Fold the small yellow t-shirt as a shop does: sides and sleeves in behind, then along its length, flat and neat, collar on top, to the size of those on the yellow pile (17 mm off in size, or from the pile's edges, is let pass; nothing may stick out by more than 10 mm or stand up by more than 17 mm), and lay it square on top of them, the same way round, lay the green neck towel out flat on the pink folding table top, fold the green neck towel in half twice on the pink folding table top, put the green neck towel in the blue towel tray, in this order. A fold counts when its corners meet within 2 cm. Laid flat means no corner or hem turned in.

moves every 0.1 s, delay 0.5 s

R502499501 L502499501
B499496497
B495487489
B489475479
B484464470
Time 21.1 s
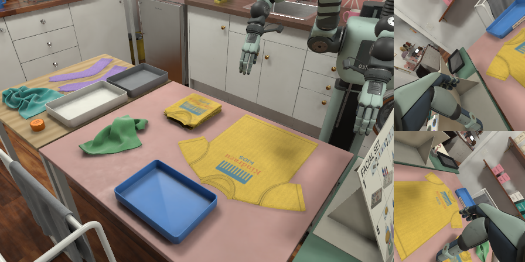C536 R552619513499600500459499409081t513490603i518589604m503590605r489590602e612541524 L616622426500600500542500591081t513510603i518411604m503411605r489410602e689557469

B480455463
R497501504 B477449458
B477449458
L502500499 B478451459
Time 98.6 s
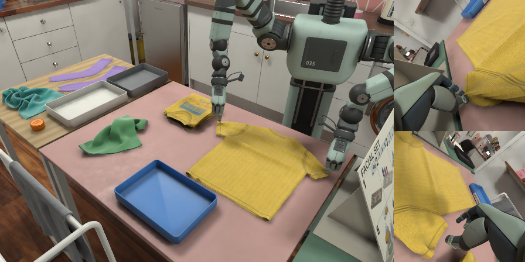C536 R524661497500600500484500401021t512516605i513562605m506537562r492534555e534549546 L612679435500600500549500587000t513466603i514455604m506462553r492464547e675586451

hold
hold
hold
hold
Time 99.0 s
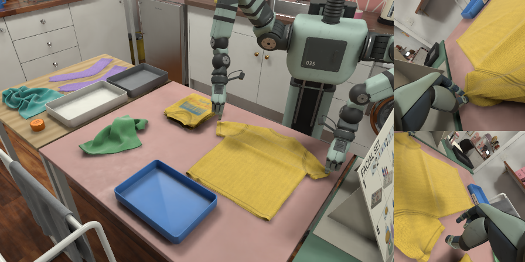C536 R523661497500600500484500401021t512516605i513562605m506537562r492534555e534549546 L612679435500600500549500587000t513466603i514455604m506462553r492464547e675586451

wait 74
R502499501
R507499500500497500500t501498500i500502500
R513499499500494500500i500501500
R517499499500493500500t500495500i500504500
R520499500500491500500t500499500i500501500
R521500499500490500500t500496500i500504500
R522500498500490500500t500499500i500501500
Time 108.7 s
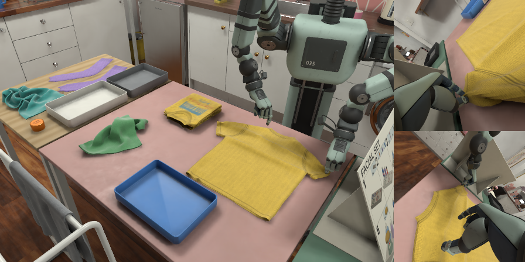C536 R567663492500600501553501415040t512503605i512575606m506537562r492534555e558550517 L612679435500600500549500587000t513467603i514455604m506462553r492464547e675586451

R519519498500492500500t500495500i500505500e494515488
R513519499500495500500t501493499i501507499e497518486
R508519500t501493498i501507498
R504517501499499500500
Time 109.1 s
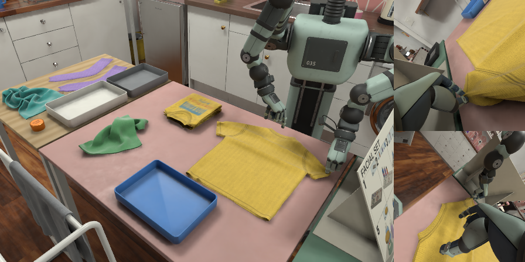C536 R579668490500600500569500427047t512499605i512580606m506537562r492534555e569557507 L612679435500600500549500587000t513467603i514455604m506462553r492464547e676586451

R501510502t500498499i500502499
R500503501
hold
hold
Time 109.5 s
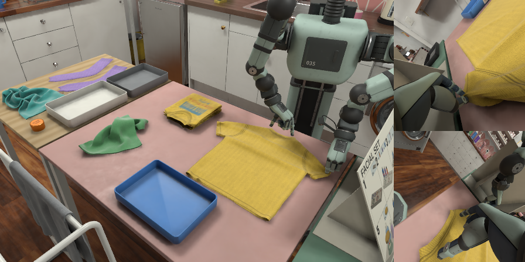C536 R585676489500600500575500433057t512492604i513587605m506537562r492534555e568562502 L612679435500600500549500587000t513467603i514455604m506462553r492464547e676586451

hold
hold
hold
R499500501
hold
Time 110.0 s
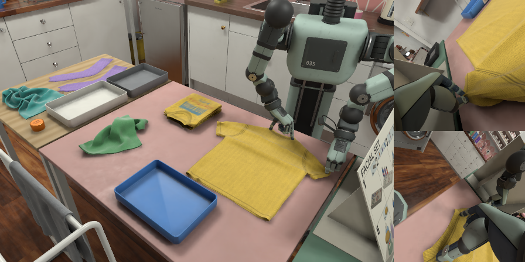C536 R586679489500600500575500434059t513490603i513585605m506537562r492534555e567567499 L612679435500600500549500587000t513467603i514455604m506462553r492464547e676586451

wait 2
R500501501
R500502501
R500503501
R500503501
hold
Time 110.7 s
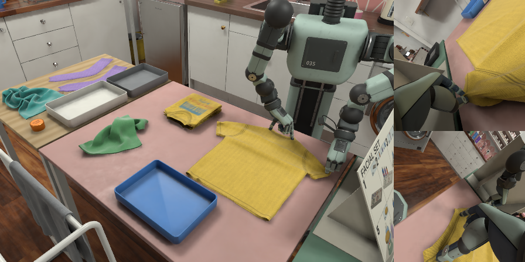C536 R585679489500600500575500434059t513490603i513585605m506537562r492534555e566567499 L612679435500600500549500587000t513467603i514455604m506462553r492464547e676586451

hold
Ri500504498
Ri500505498
R501500502
